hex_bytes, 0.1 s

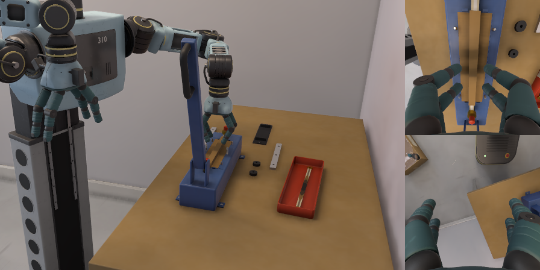R -269 336 854, 0 100 0, 57 0 82, 112, tips 19 -66 131, 19 66 131, -19 66 131, -19 -66 131. L 60 518 1242, 0 100 0, 97 0 -24, 33, tips 18 25 131, 19 -24 131, -19 -25 131, -19 25 131. Base. Camera 640, 1 38 92, 100 -3 0

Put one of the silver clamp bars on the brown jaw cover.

8008008008008008000008008008008008008008008008008008008008058057F8800800800A7E80083281A8007C980D8007C880E800835819800800800
